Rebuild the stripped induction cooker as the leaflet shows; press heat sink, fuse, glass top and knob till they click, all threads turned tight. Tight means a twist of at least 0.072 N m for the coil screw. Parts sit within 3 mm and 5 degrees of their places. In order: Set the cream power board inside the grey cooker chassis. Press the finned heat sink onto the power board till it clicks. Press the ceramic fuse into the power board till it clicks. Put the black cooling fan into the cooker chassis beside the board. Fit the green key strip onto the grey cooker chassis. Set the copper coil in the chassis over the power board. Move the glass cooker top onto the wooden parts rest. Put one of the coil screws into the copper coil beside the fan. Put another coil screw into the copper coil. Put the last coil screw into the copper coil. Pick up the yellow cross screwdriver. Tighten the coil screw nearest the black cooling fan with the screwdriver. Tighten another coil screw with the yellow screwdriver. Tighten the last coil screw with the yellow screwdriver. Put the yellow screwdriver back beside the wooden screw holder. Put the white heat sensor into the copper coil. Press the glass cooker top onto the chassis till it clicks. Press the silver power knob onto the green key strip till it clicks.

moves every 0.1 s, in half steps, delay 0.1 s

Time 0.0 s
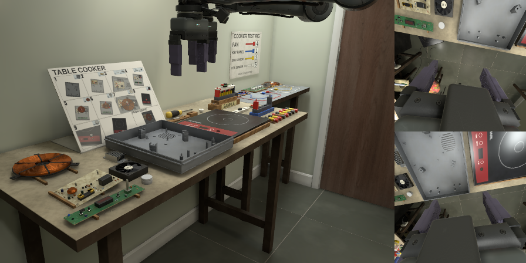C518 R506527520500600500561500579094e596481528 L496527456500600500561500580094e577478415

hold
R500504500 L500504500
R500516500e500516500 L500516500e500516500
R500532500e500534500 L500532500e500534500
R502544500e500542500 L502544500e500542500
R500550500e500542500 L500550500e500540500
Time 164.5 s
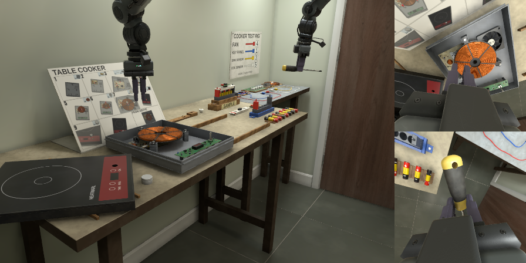C518 R634549670497598518509483598027e672425620 L453559518501600500596499527014e492453468

R434506418491484506500 L523430488502498498537
R423510402488482508500 L541436475515482485500
R424506406488482508500 L571460470528466469500
R426504407488482508500 L589472462533460463500
R426506407488482508500 L596470457536460462500
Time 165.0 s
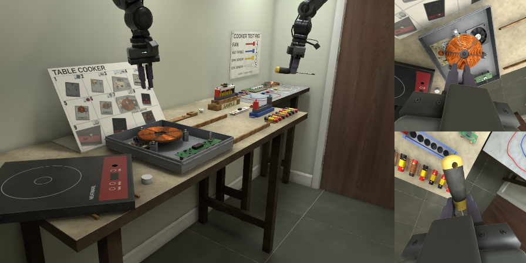C518 R617550648489599508495491600027e671427620 L465546513514598515589481542015e490454439

R426508405488482508500 L600468454532460457500
R426506407488482508500e473520505 L600468454529462453500
R426504409488482508500e466522506 L600468456528464448500
R426506407488482508500e465526504 L593470458527466452500e547482403
R428506405488482508500 L561486481518480471500
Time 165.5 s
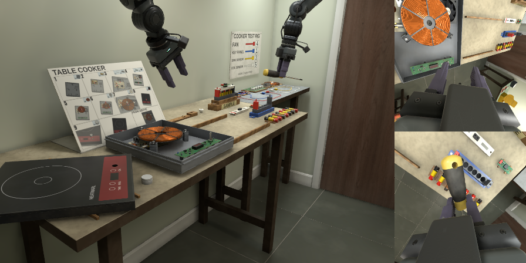C518 R597551624481598496480500598027e665432621 L489538501537580547557440557051e500454412

R426504407488482508500 L528506501
R425504411490482508500 L508508512
R426506407488482508500
R424506404488482510500
R424504408492482511500e445534492
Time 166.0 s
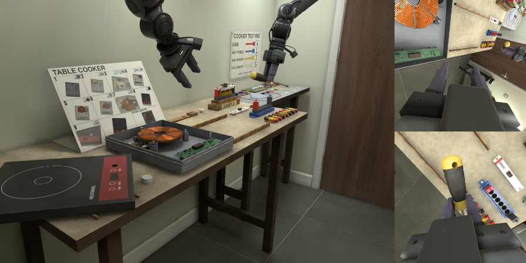C518 R577553598476595482463508592027e653442620 L498537500543571556543430556051e504453406

R426504409493484513500e443534489
R424502406491484515500
R426504407491484515500
R426504407493486515500
R428504407493486515500
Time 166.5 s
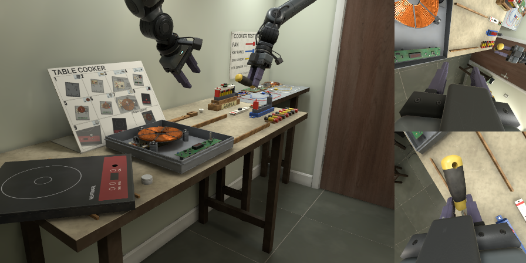C518 R555555572469590470447510584027e638453616 L498537500543571556543430556051e504453405

R426502409493484515500e437532468
R426502409491484515500e433530465
R426502409491486515500e434532459
R428504407493486515500e435530453
R426504407493484515500
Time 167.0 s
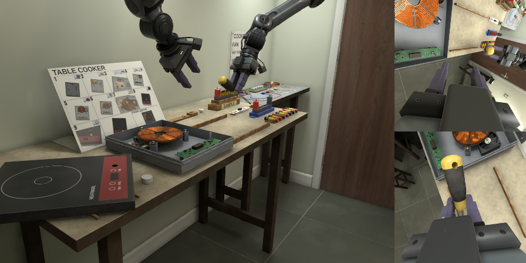C518 R534556546462582458434507575027e620463606 L498537500543571556543430556051e504453405

R426502407493484515500
R428502407493484515500
R428504407493486515500
R435502415493486513500
R461500448497492507500
